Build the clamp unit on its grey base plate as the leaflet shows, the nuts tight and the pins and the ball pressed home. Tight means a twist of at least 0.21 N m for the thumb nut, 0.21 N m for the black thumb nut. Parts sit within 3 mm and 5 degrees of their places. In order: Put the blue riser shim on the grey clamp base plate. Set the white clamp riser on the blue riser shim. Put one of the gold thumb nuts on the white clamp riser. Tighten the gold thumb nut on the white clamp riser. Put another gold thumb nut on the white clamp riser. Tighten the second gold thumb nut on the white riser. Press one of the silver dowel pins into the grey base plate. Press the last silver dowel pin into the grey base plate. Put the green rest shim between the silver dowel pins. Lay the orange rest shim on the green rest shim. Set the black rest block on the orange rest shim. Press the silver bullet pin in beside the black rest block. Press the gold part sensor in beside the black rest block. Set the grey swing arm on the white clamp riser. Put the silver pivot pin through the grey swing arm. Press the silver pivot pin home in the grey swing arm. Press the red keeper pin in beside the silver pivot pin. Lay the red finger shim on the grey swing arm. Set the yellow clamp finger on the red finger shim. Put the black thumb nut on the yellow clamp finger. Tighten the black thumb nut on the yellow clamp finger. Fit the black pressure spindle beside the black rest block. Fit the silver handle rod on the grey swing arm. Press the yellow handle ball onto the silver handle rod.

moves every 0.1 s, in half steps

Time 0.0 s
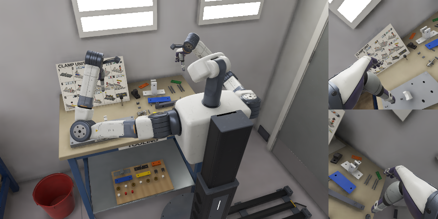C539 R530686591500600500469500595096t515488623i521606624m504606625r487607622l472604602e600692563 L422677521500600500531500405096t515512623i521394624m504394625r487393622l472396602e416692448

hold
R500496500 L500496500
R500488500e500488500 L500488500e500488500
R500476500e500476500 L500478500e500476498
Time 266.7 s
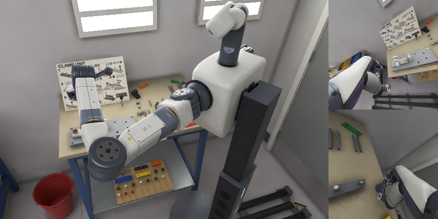C539 R562748581500600500545500589000t518535606i519555608m507544566r490541558l479540553e620662580 L423656450500600500562500421025t515481625i515425625m507457574r490460566l478461560e466629356

R498488498m500500497r499501498
R500484500
R500482500m500501499r500501499l500501499
R500480500
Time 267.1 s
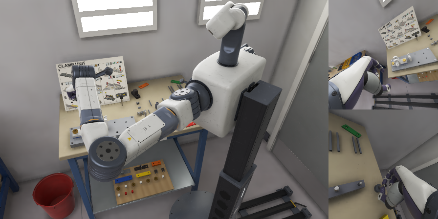C539 R561746581500600500545500589000t518535606i519556608m507544563r490541556l478541551e621661580 L423656450500600500562500421025t515481625i515425625m507457574r490460566l478461560e466629356

R500480500r500502499
R500484500
R500490500
hold
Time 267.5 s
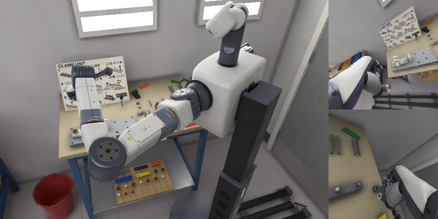C539 R561742581500600500545500589000t518535606i519555608m507545563r490543556l478542551e621659580 L423657450500600500562500421025t515481625i515425625m507457574r490460566l478461560e466629356

hold
hold
hold
R498486500
R494470497
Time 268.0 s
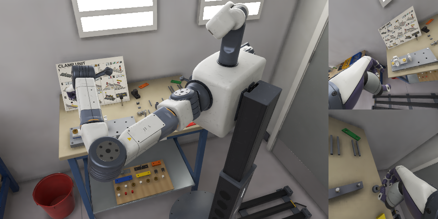C539 R561740580500600500545500589000t518535606i519555608m507545563r490543556l478542551e622659580 L423657450500600500562500421025t515481625i515425625m507457574r490460566l478461560e466629356

R481448492500496500500
R464434482500492500500
R441436471500488500500
R420448461502484500500e428510514
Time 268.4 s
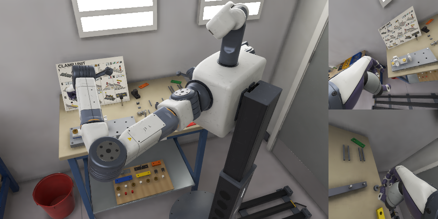C539 R552728576499600500540500592000t518535606i519555608m507545563r490543556l478542551e618658581 L423656450500600500562500421025t515481625i515425625m507457574r490460566l478461560e466629356

R406464455502482500500e408518512
R401476453502480500500e399522505
R401486451502480500500e398526497
R403494451502480500500e398524491
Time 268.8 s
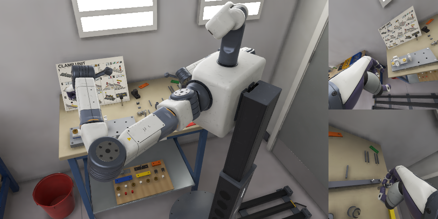C539 R533723566499600502526498596000t518535606i519555608m507545563r490543556l478542551e599662583 L423657450500600500562500421025t515481625i515425625m507457574r490460566l478461560e466629356

R401500451502480500500e397522484
R401504451502480500500e400520479
R403506451502480500500e402514473
R401508451502480500500
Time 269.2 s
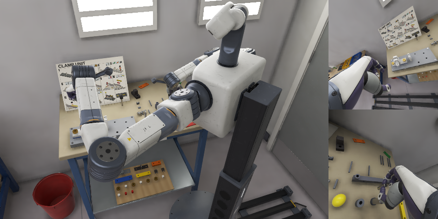C539 R512724556499600503513497599000t518535606i519555608m507545563r490543556l478542551e578666578 L423656450500600500562500421025t515481625i515425625m507457574r490460566l478461560e466629356

R403510451502482500500
R403510449502482500500
R401510449500480500500e414502456
R401510451500480500500e419496455
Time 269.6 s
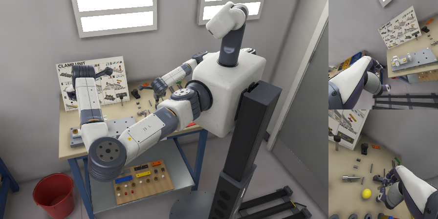C539 R492726546500600504499496600000t518535606i519555608m507545563r490543556l478542551e559668570 L423656450500600500562500421025t515481625i515425625m507457574r490460566l478461560e466629356

R403508453502480502500e423496451
R401508451502480502500e426496445
R403510451502480500500e428496440
R403510451502480500500e433494436
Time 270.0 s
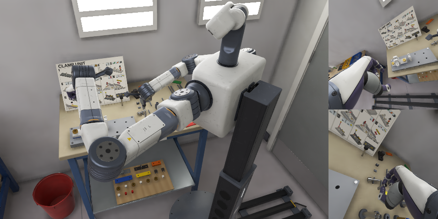C539 R474728537499600505487495599000t518535606i519555608m507545563r490543556l478542551e544667559 L423656450500600500562500421025t515481625i515425625m507457574r490460566l478461560e466629356

R403512451502480500500e439500431 L500500500
R407516453502480502500e448516424
R418526459502484502500e460520425
R433532466502486502500t500503499i501494497
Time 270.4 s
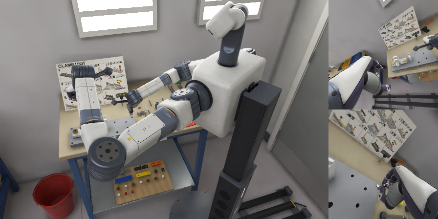C539 R455732528499600506474494596000t518535606i519555608m507545563r490543556l478542551e532669543 L423656450500600500562500421025t515481625i515425625m507457574r490460566l478461560e466629356

R452536477502490502500e478518443
R469540486500494500500e491528453
R487534494500496500500
R496522500
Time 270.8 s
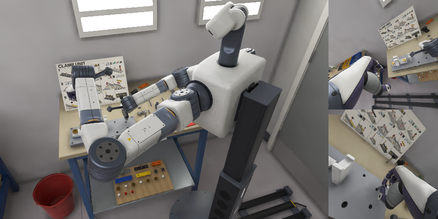C539 R448739524499600507469493595000t518535606i519555608m507545563r490543556l478542551e529673533 L423657450500600500562500421025t515481625i515425625m507457574r490460566l478461560e466629356

R500510502
hold
hold
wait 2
R502506498
